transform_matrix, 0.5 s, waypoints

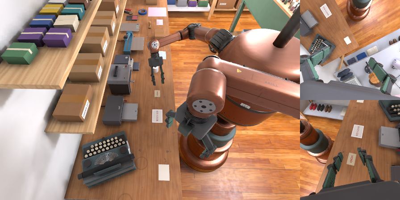R 243 -501 132, 33 55 -77, 93 -34 15, 59. L 615 -19 501, 0 0 -100, 0 100 0, 138. Camera 851 53 1042, -40 -42 -81, -73 69 0
right matrix: 0.178 0.928 0.328 0.243 0.761 -0.341 0.552 -0.501 0.624 0.151 -0.767 0.132; gripper: 0.059
left matrix: -1.000 0.000 -0.001 0.615 0.000 1.000 0.000 -0.019 0.001 0.000 -1.000 0.501; gripper: 0.138

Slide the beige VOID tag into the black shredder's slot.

right matrix: 0.463 0.746 0.479 0.226 0.543 -0.666 0.511 -0.523 0.700 0.024 -0.714 0.069
left matrix: -1.000 0.000 0.000 0.615 0.000 1.000 0.000 -0.019 0.000 0.000 -1.000 0.501
